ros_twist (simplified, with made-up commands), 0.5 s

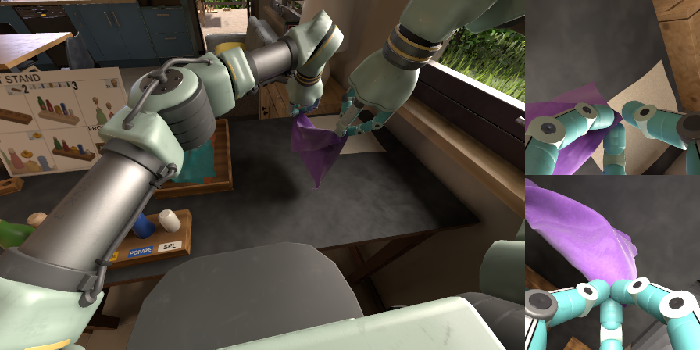R 400 -242 250, 28 8 -96, -96 -1 -28, 2, tips 0 -11 146, 8 2 146, -8 3 146. L 616 -220 175, 50 -15 -85, 87 8 49, 7, tips 0 17 147, 8 -3 146, -8 -3 146. Base. Head -10 48. Camera 103 -17 480, 65 -11 -75, -17 -98 0

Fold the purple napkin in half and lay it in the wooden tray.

right_twist: {linear: {x: -0.017, y: -0.006, z: 0.007}, angular: {x: -0.01, y: 0.04, z: 0.00}}
right_gripper: {position: 0.000}
right_thumb: {thumb_x: 0.000, thumb_y: 0.000, thumb_z: 0.000}
right_index: {index_x: 0.000, index_y: 0.000, index_z: 0.000}
right_middle: {middle_x: 0.000, middle_y: 0.000, middle_z: 0.000}
left_twist: {linear: {x: -0.019, y: -0.002, z: 0.010}, angular: {x: 0.01, y: 0.03, z: -0.01}}
left_gripper: {position: 0.000}
left_thumb: {thumb_x: 0.000, thumb_y: 0.000, thumb_z: 0.000}
left_index: {index_x: 0.000, index_y: 0.000, index_z: 0.000}
left_middle: {middle_x: 0.000, middle_y: 0.000, middle_z: 0.000}
cmd_vel: {linear: {x: 0.000, y: 0.000}, angular: {z: 0.000}}
head: {pan: 0.00, tilt: 0.00}
